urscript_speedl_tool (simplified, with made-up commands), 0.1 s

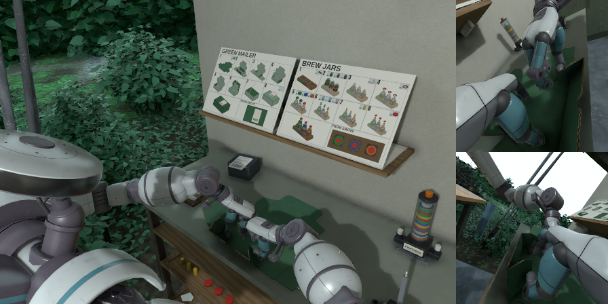R 17 869 952, -32 90 31, -55 -44 71, 26, tips 24 26 133, 25 90 135, 8 54 93. L -3 895 1048, -1 100 1, -100 -1 7, 58, tips 21 -7 155, 21 -116 156, 9 -54 84. Camera 918, -3 46 89, 100 7 0

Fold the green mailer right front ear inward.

right: speedl(in_tool([0.056, 0.027, 0.072, 0.14, 0.15, -0.03]), a=5)
right: rq_move(200)
right: set_thumb([0.000, 0.000, 0.000])
right: set_index([0.000, 0.000, 0.000])
right: set_middle([0.000, 0.000, 0.000])
left: speedl(in_tool([0.001, -0.001, 0.000, 0.00, 0.00, 0.00]), a=5)
left: rq_move(163)
left: set_thumb([-0.003, 0.030, -0.001])
left: set_index([0.000, -0.028, -0.006])
left: set_middle([0.000, -0.001, -0.013])
